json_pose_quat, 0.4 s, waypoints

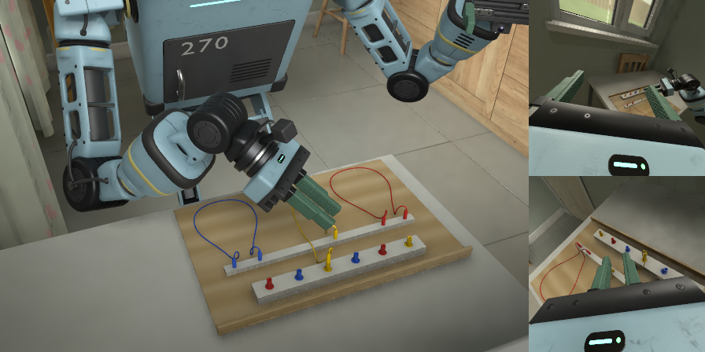R 544 9 838, 55 60 -57, 73 -68 -1, 22. L 437 369 1023, 81 -59 -7, -59 -81 2, 110. Camera 1063 -271 1354, -75 26 -61, 35 94 -2
{"right": {"position": [0.544, 0.009, 0.838], "rotation": [0.188, -0.814, -0.352, -0.421], "gripper": 0.022}, "left": {"position": [0.437, 0.369, 1.023], "rotation": [0.218, 0.698, -0.217, 0.646], "gripper": 0.110}}

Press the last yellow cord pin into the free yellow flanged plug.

{"right": {"position": [0.532, 0.024, 0.819], "rotation": [0.197, -0.804, -0.370, -0.423]}, "left": {"position": [0.437, 0.369, 1.022]}}
